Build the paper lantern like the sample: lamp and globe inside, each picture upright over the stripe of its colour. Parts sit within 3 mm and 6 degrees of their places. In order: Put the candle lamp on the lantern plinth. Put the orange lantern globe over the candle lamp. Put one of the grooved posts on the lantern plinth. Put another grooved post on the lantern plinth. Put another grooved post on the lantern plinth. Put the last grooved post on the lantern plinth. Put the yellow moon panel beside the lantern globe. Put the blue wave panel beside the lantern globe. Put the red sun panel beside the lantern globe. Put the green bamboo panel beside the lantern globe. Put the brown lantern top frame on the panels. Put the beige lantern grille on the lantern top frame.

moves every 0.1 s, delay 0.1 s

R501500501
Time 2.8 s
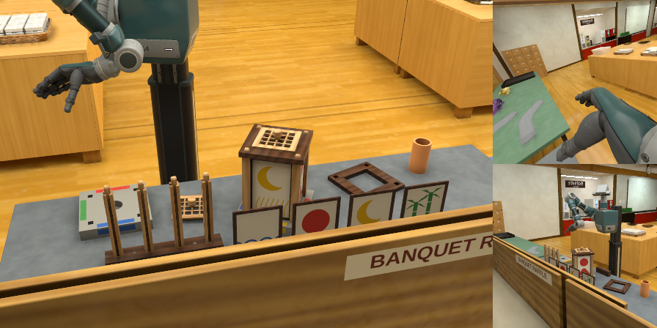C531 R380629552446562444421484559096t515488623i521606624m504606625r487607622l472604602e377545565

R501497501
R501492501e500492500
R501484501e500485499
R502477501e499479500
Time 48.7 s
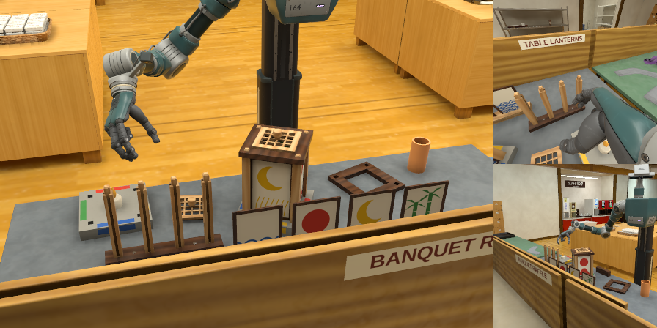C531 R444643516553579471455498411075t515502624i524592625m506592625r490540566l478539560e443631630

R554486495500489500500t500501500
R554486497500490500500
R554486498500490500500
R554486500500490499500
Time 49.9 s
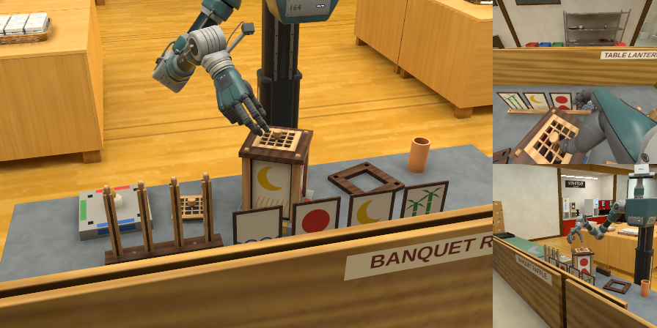C531 R513626517561579497498498400074t515502624i524592625m506592625r490540566l478539560e450633605

R553486515500490500500
R552486516500490499500
R552486518500490499500
R551487519500490500500
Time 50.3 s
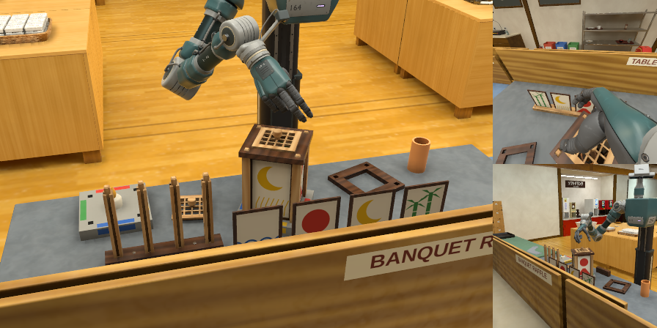C531 R536620523561579507513498401074t515502624i524592625m506592625r490540566l478539560e459633594

R551487521499490500500
R550489523499490500500
R550492525500490500500
R550495526500490499500
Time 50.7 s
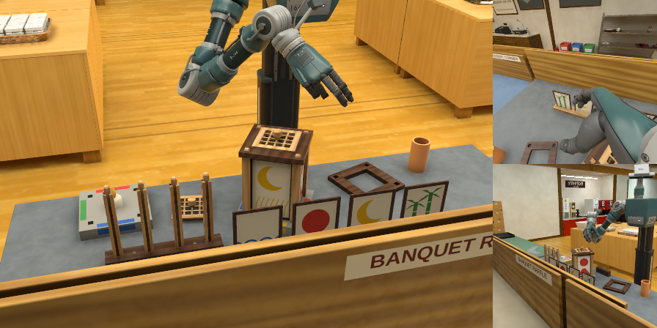C531 R558615532559579515528497404074t515502624i524592625m506592625r490540566l478539560e471634584

R549499528500490499500
R547504529500491500500
R546508530500491500500
R545514531500491500500
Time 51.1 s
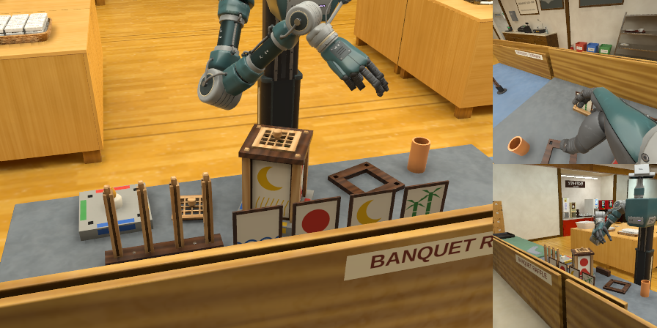C531 R578615543557579524541498409074t515502624i524592625m506592625r490540566l478539560e486635579

R543519531500492500500
R540525530500493500500e513504505
R537529528499494499500e503499499
R533535526499495499500e501500500
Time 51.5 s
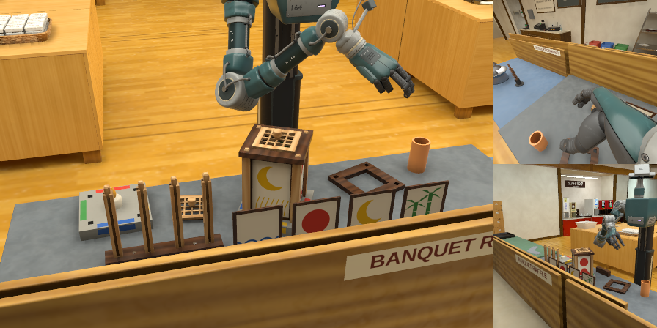C531 R597623556553579531552498415074t515502624i524592625m506592625r490540566l478539560e496638581

R531539525500495500500
R529542524500496500500
R526544522500497500500
R523546519500498500500
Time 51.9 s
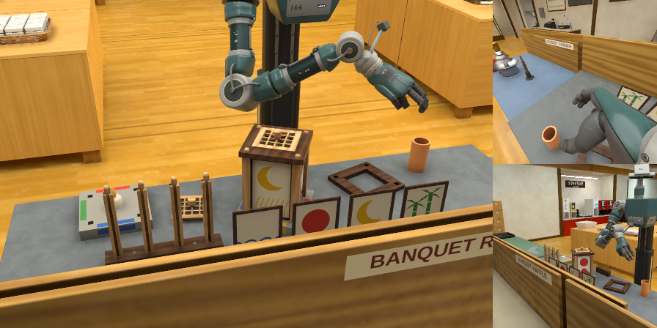C531 R611639566551579535558498419074t515502624i524592625m506592625r490540566l478539560e499640584

R520547517
R517543514500499500500
R513536511
R509525507
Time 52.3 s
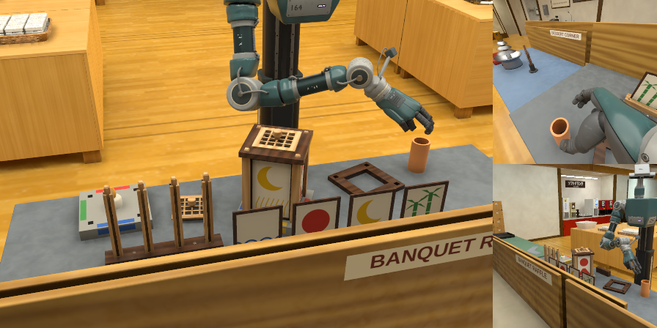C531 R620659573550579536560498420074t515502624i524592625m506592625r490540566l478539560e502645593

R505515505
R502506503
hold
R500500501
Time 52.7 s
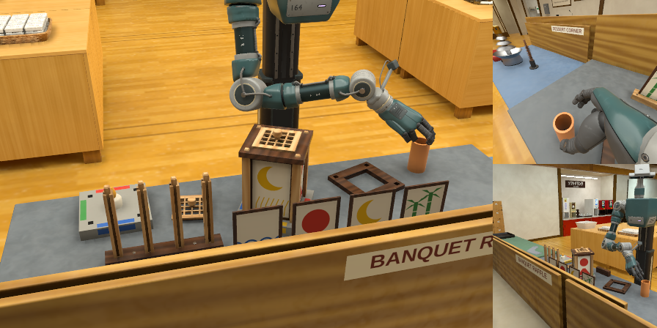C531 R622667575550579536560498420074t515502624i524592625m506592625r490540566l478539560e504646596

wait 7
R500500501
hold
hold
R502504502
R504508503t500501500i500499500m500499500
R507513505
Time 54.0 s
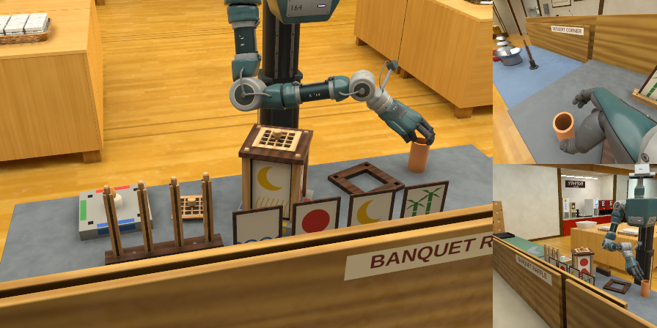C531 R622667575550578536560498420074t515502624i524592625m506592625r490540566l478539560e504646597

R508515506t500502500i500497500m500497500
R507516507t500504500m500498500
R507515506t500502500m500498500
R506512505t500505500i500495500m500495500
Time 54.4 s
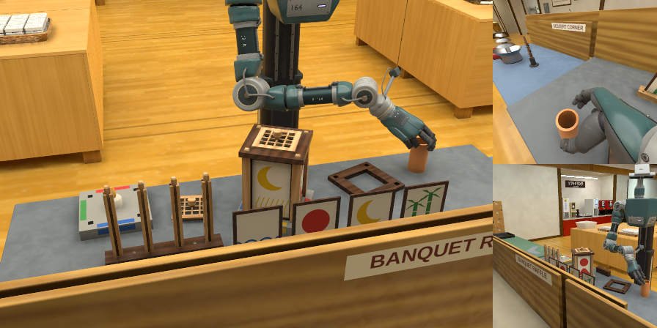C531 R625673577550578536560498420070t515504624i524589625m506589625r490540566l478539560e506647599

R504509504t500505500i500495500
R502505503i500495500m500495500
Rt500505500i500495500m500495500
Rt500504500i500495500m500495500
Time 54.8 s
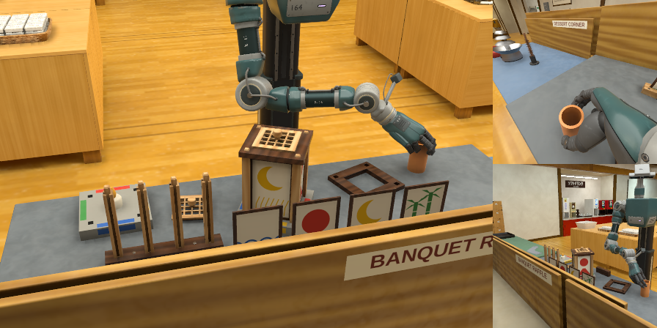C531 R627677578550579536560498420060t515509624i524584625m506585625r490540566l478539560e508648601

Rt500504500i500495500m500495500
Rt500504500i500495500m500495500
Rt500504500i500495500m500495500
Rt500504500i500495500m500495500
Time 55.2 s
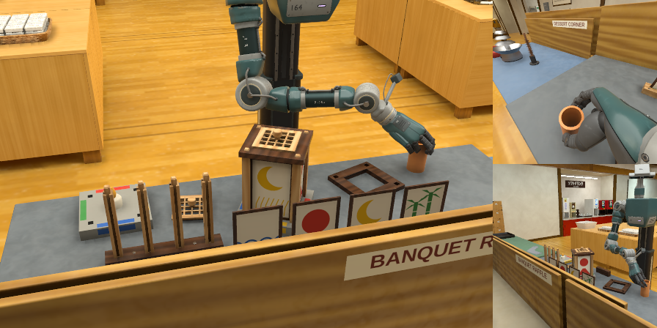C531 R627677578550578536560498420050t515514624i524579625m506579625r490540566l478539560e508648601

Rt500501500i500499500m500499500
Rt500507499i500498499m500498499r500501499l501500499
Rt501513498i499496499m500496498r500500497l501500497
Rt501515498i499493499m500494498
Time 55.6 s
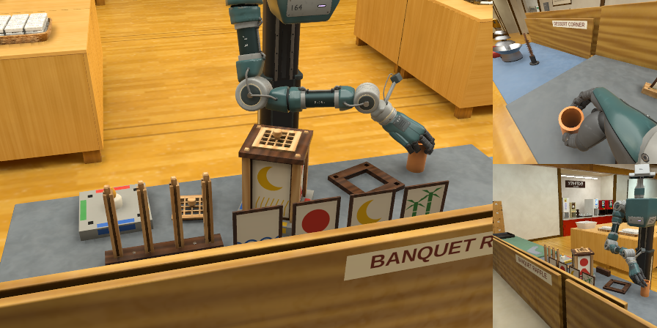C531 R627677578550578536560498420047t515515624i524577625m506577625r490540565l479539559e508648601

Rr500500497
R500499501t501514498i499492499m500492499r500500497l501500498
R500495501l501500498
R500490500r500500497l500500498e499498494
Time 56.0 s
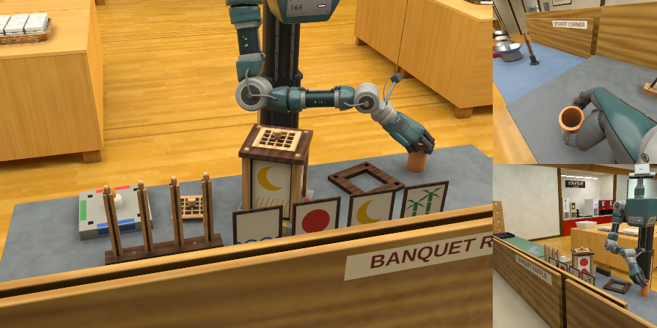C531 R627677578550578536560498420045t515516624i524577625m506576625r491540561l479539556e508648601

R500483500r500500497l500500498
R500478500
R501480501r500501498l500501498
R501487501
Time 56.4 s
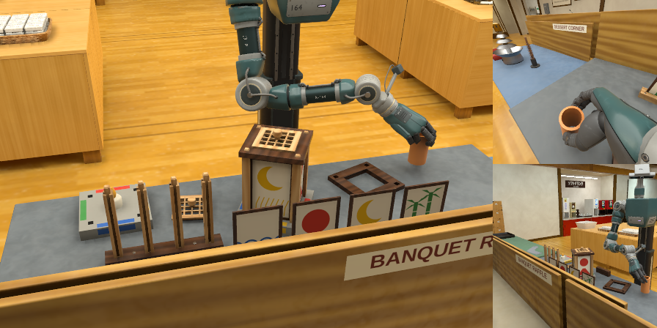C531 R627670578550578536560498420045t515516624i523576625m506576625r491540559l479539554e508647599

R500494501
Rr499501499l500501499
hold
hold
R501493501r500501499l500501499
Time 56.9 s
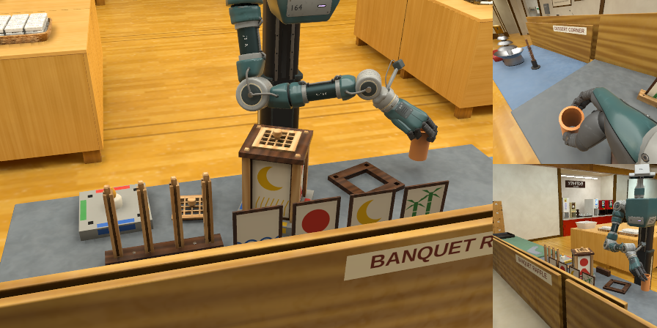C531 R627667578550578536560498420045t515516624i523576625m506576625r490541557l478541552e508647598

R500484501
R500470499
R498458497
R495445493500502499500e507491482
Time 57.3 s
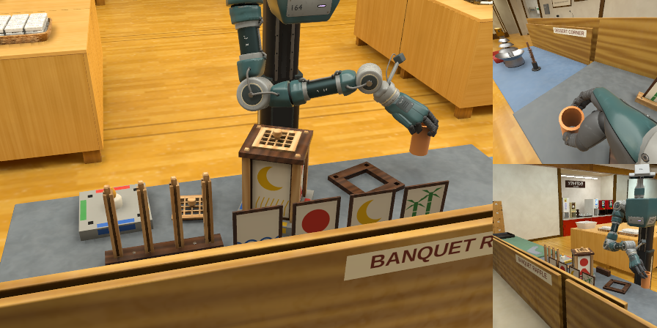C531 R627661578550578536560498420045t515516624i523576625m506576625r490542556l478542551e509646597

R490438489500503500500
R484437483500505500500
R478441477500506500500e500481468
R470449471500508500500e483471451
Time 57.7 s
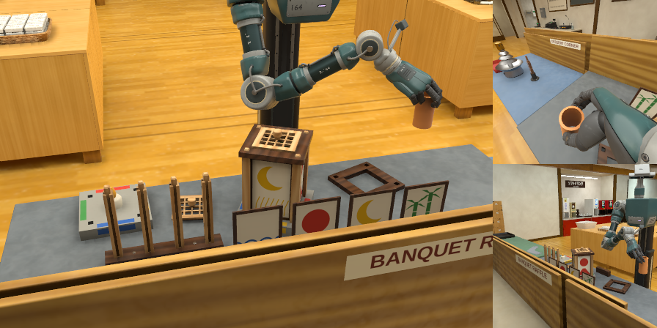C531 R623636573552578534557498418045t515516624i523576625m506576625r490542556l478542551e512642589

R463456464500509500500e469464446
R456466461500510500500e463469460
R452474461500511500500e465484483
R449482463500511500500
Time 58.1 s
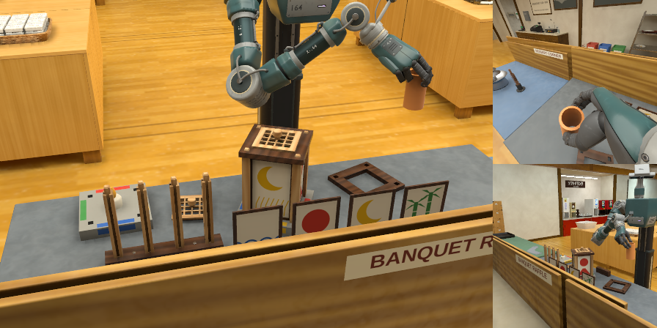C531 R607617558556578527546498411045t515516624i523576625m506576625r490542556l478542551e501629570

R447489464500511501500
R445494464500512501500
R443496465500512500500
R441496468500512500500
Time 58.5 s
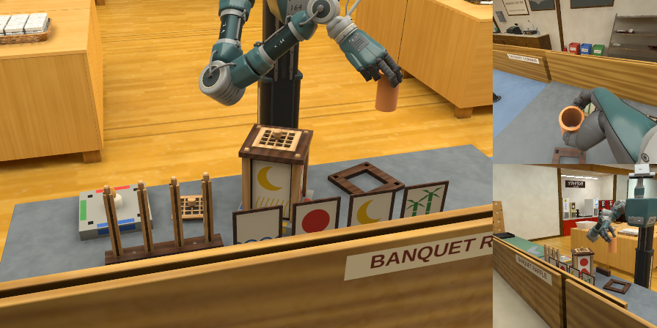C531 R584611542560579517530498404045t515516624i523576625m506576625r490542556l478542551e484626569

R441495471500511500500
R440496473500511501500
R439496475500512501500
R438495478500512500500
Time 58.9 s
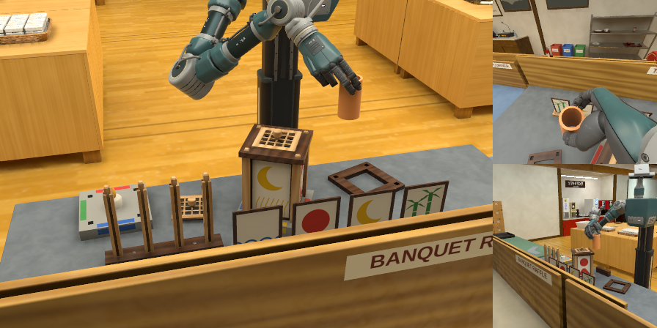C531 R558609528562579507513498401045t515516624i523576625m506576625r490542556l478542551e464623575

R437496480500511500500
R435496482500511501500
R435496485500512501500
R435495487500512500500
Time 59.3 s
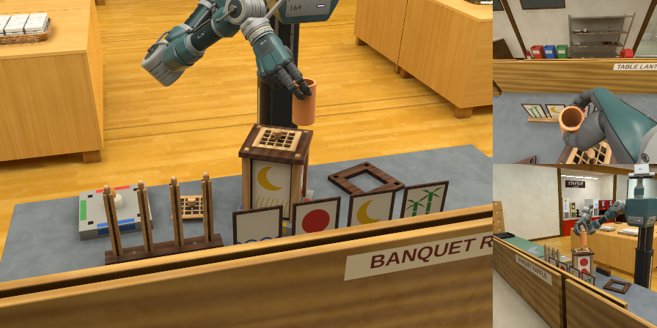C531 R530608518562579496496498400045t515516624i523576625m506576625r490542556l478542551e445617586

R434495489500511500500
R434495492500511501500
R434496495500512501500e482493533
R434496497500512501500e490503531
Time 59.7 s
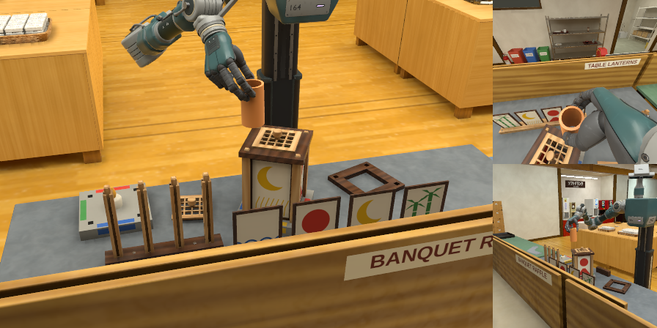C531 R501606513560579486479499402045t515516624i523576625m506576625r490542556l478542551e431609601

R433496499500512500500
R433496502500512500500
R433496505501512501500
R434499508501512501500
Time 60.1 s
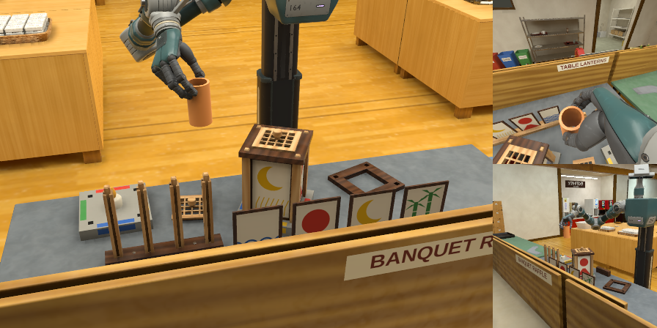C531 R472604512557579475462498407045t515516624i523576625m506576625r490542556l478542551e428611613

R434503510500512500500
R436512513500512500500
R439520515501512501500
R445532515501511501500
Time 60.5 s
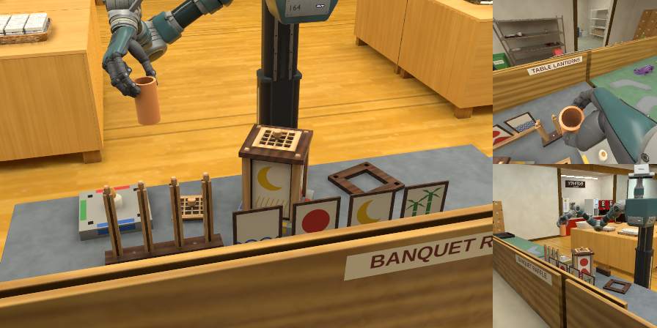C531 R443605515552579466447498415045t515516624i523576625m506576625r490542556l478542551e430616621

R452543515500509500500
R463554514500507500500
R473560511500506501500
R483564508501504501500
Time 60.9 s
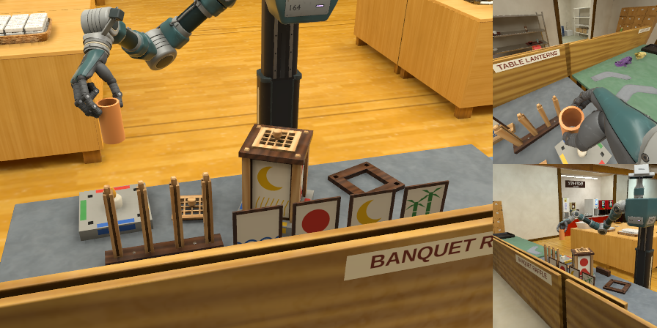C531 R421622521546579460436499423045t515516624i523576625m506576625r490542556l478542551e436624630

R490565506501503500500
R496559504
R500549502
R501533501
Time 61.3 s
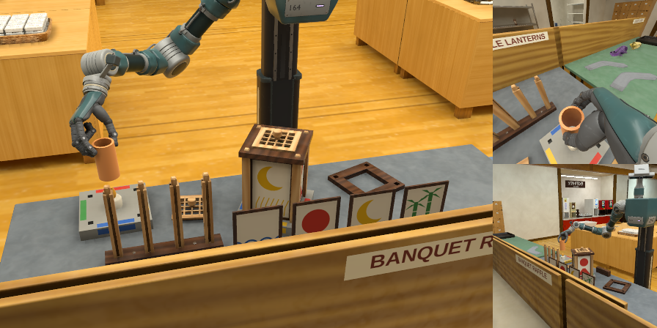C531 R415649523544579458432499427045t515516624i523576625m506576625r490542556l478542551e445632634

R502520501
R501508501
hold
hold
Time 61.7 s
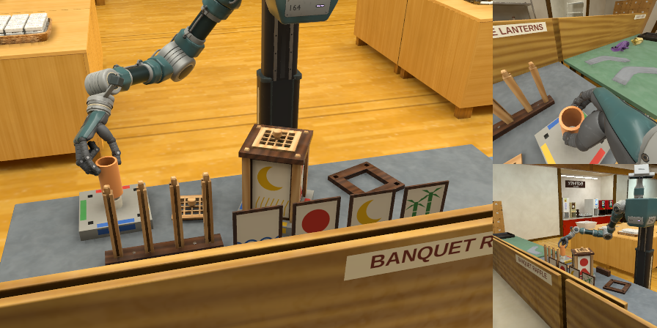C531 R415660523544579458432499427045t515516624i523576625m506576625r490542556l478542551e448635635

hold
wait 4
R502499500
hold
hold
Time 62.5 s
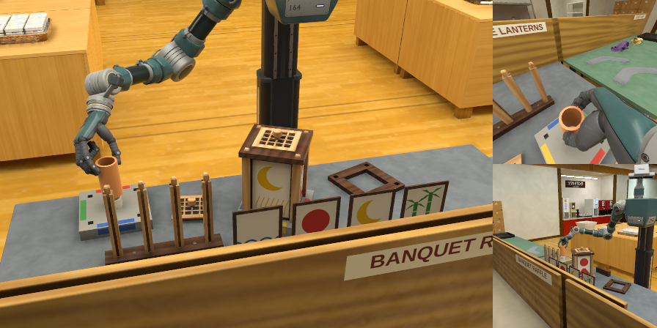C531 R415660523544579458432499427045t515516624i523576625m506576625r490542556l478542551e448635635

Rt500515498i500493500m499492498r500501499
hold
hold
R501499501500500501500
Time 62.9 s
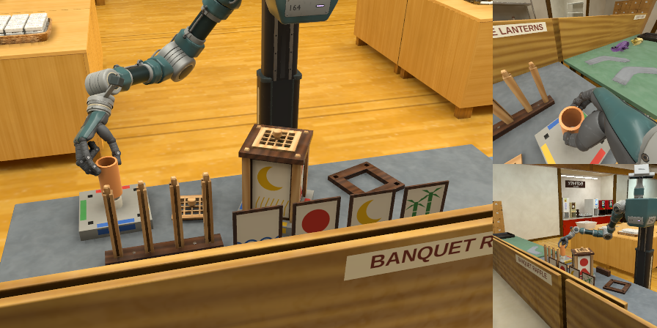C531 R415660523544579458432499427045t514516624i524576626m506576625r490543556l478542551e448635635

R502500501
R502501501499500501500
R501501502
R501503502
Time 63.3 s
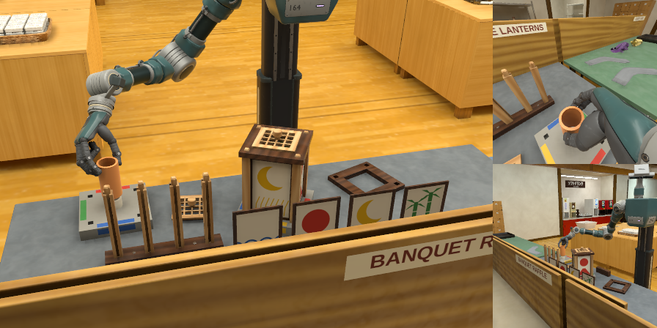C531 R415660523543579457432498427045t514516624i524576626m506576625r490543555l478542551e448635635

R501506501
R502510500
R501512500
R501512501
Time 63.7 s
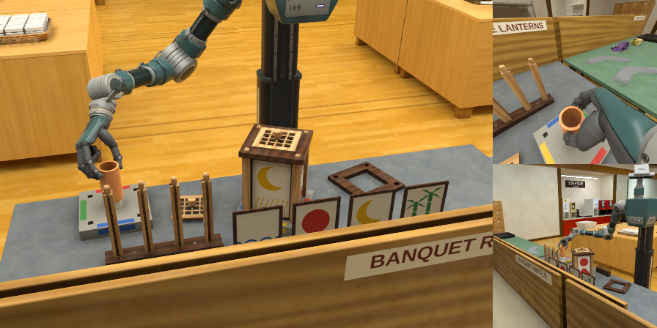C531 R415664523543579457432498427045t514516624i524576626m506576625r490543555l478542551e449636635

R501511501
R501510501
R502508500
hold
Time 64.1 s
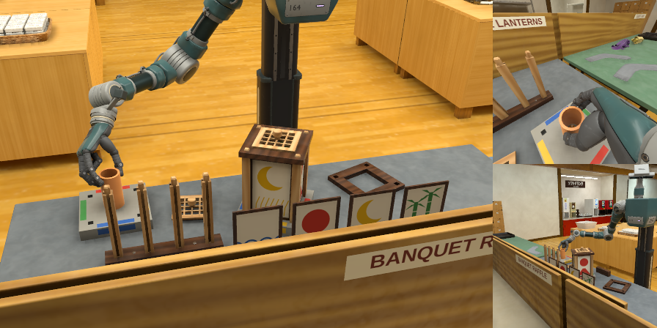C531 R415669523543579457432498427045t514516624i524576626m506576625r490543555l478542551e451637635

R501501501
hold
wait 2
Rt501507499i500497499m500496499
Rt499500500i499500500m500499500
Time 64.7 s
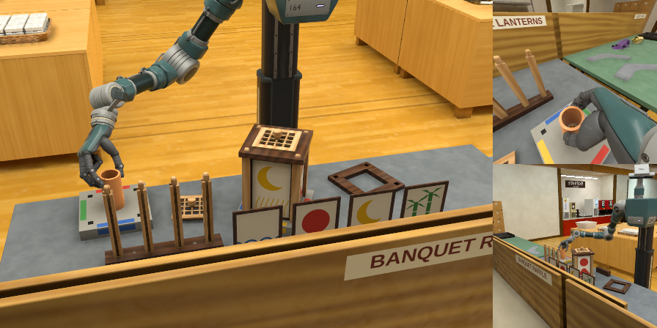C531 R415669523543579457432497427045t515516624i524576626m506576625r490543555l478542551e451637635

R501500501t500499500i500501500m500501500
Rt499499500i500502500m500502500
Rt500499500i500502500m500503500
Rt500498500i500503500m500503500
Rt500492500i500509500m500508500r500499504l501498502
Rt500491500i500511500m500510500l500499503
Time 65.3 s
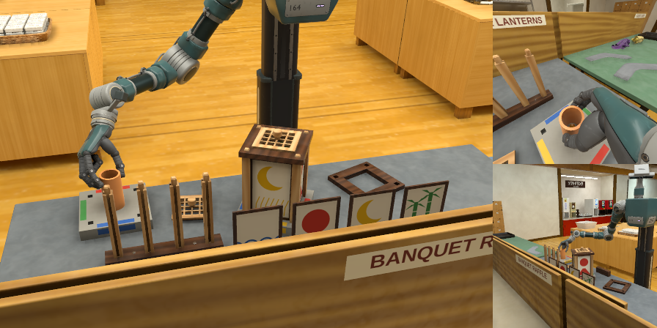C531 R415670523543580457432498427052t515512624i524579626m506579625r490543556l478542551e451637635

Rr500498507l501498506
Rm501505500r500499504l500500504
Rl500499502
Rr500500502l500500502
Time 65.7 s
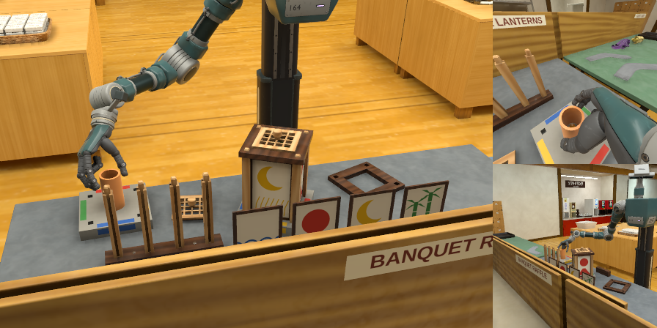C531 R415669523543579457432498427070t515504624i524589626m506589625r490541562l478540557e451637635

hold
Rr500500502
Rr500500502l500500501
hold
R500497501r500500502l500500501
R499493502
R497487504l501499501
